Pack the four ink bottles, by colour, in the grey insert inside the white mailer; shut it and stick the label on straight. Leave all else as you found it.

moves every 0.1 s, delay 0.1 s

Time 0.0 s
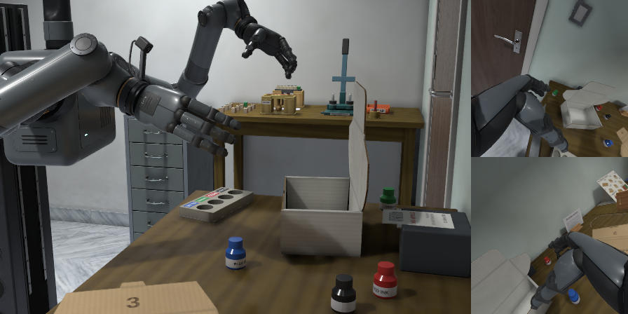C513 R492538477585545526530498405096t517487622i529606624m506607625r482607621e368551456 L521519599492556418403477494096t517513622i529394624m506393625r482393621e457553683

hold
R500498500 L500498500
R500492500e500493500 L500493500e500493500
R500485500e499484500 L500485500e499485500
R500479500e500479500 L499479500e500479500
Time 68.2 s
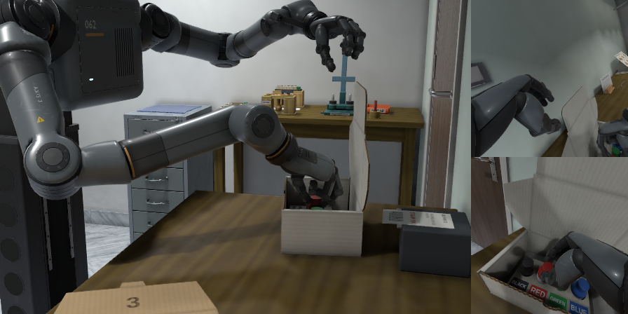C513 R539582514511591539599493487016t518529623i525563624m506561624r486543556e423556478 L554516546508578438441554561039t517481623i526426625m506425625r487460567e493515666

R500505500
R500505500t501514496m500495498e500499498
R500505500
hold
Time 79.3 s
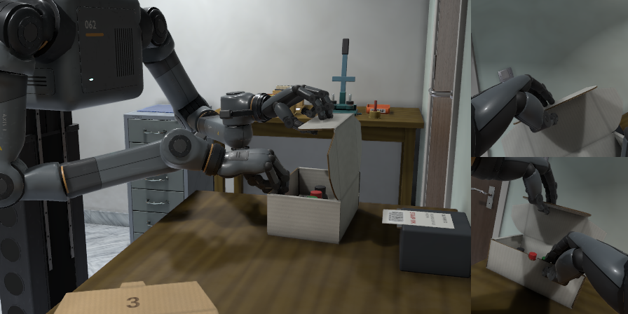C513 R521580524557579525582450471002t516536623i524556625m506553624r486543557e386571511 L540546533561552441448583520024t517471623i525433624m506427624r487460565e469558648

R500498500t500500499i500501500m500501500e501499493 L481472520
R500497501t500499500i500502500m500503500e502499493 L479467528500500502500
R500495501500501500500t500492500i501510500m500510500r500498504e502499494 L488464534498499505500i500501500
R499490500t500496500i500505499m500505500r500499505e502500495 L500464536496499509500i500501500
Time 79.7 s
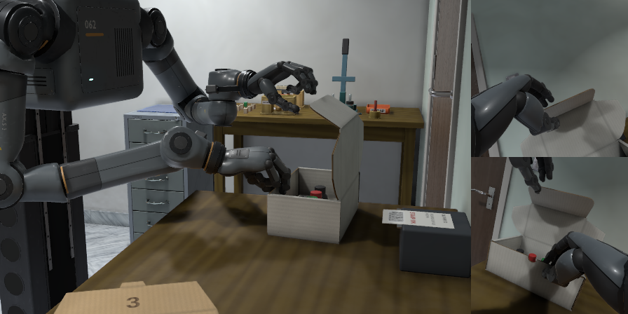C513 R521579524557579525582450471006t516535623i525559625m506555624r486543557e387571508 L532533544560554441446582519034t516478624i526427625m506428625r487460567e468553658

R498482497501500500500t500493500i501506499m500508500r500499505e502500493 L514471533495500513500
R498476491503501501500t500497500i500501499m500504500r500499505e504499488 L523480529494499516500
R499474476507502503500t500494500i500505500m500507500r500499504e505496479 L525489526493499517500
R500475463511503504500t500497500i500503500m500504500r500499504e505494472 L524496525493499517500
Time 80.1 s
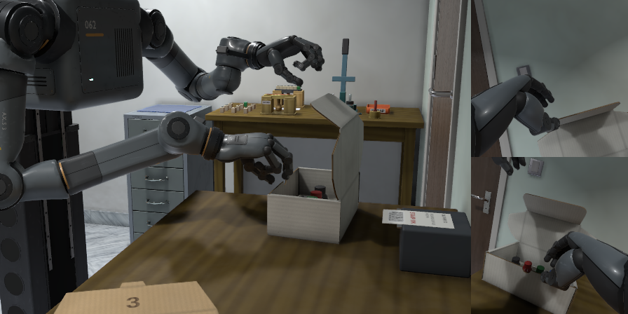C513 R520571521557578526581452468020t516528623i525565624m506564624r487541564e388570504 L539522557548561437429570513034t516478624i526428625m506428625r487460567e469539670

R500476456513504504500t500497500i500503500m500504500 L522501525493499517500
R500477454514504504500t500498500i500502500m500503500 L521505525493499517500
R500477454514504504500m500502500 L520508526493499517500
R501478454514504504500t500498500i500502500 L520510526493499517500
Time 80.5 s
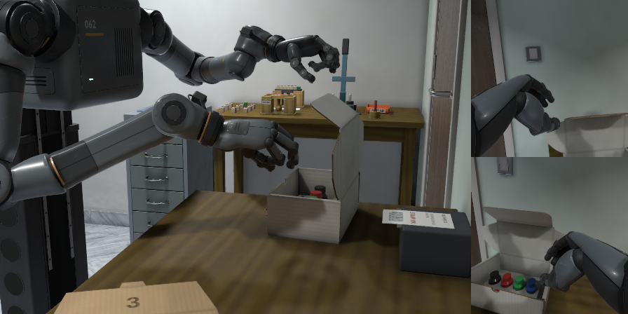C513 R519560502554574539582465454028t516524623i526569624m506569624r487540567e390567491 L548524568531565430413550507034t516478624i526428625m506428625r487460567e468528677

R503479454515504505500m500501500 L520511525493499517500
R507480454515504505500 L520513523494499517500t500499500m500501500
R513485456515505505500 L521516521494499517500e505466507
R521492462516505505500 L523520518493499517500e510466503
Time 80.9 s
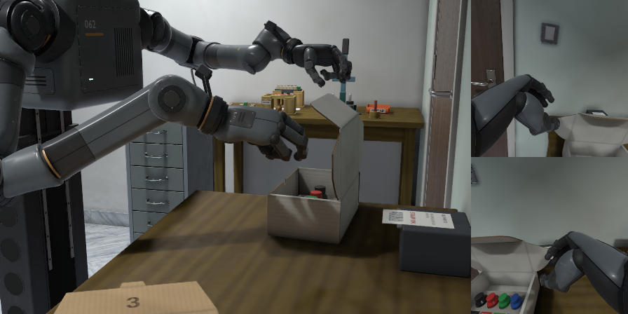C513 R521550482552567552580481443031t516523623i526571624m506570624r487540567e393562480 L556529578515564424403526503033t516478624i526428625m506429625r487460567e467516682

R531503475514504504500 L526527510494499515500e517477497
R538512487510504503500 L529534501495499514500
R534514496507503502500 L528538490496499510500
R524511500504502501500 L523537481498499505500
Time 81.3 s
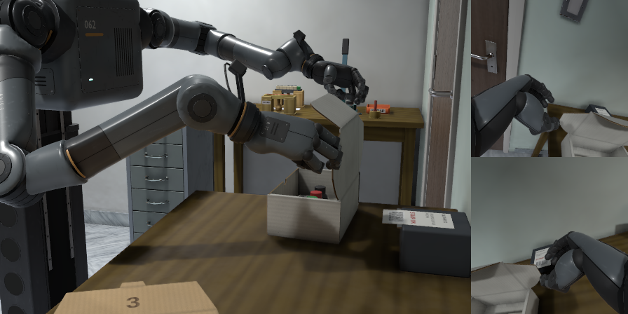C513 R535552473552559562577498437031t516523623i526571624m506571624r487540567e406559476 L567542580502559419400503500032t517477624i526428625m506429625r487460567e475506681

R511506501502501501500 L515531478500500502500
R502502500 L509521483500500501500
L503511490
hold
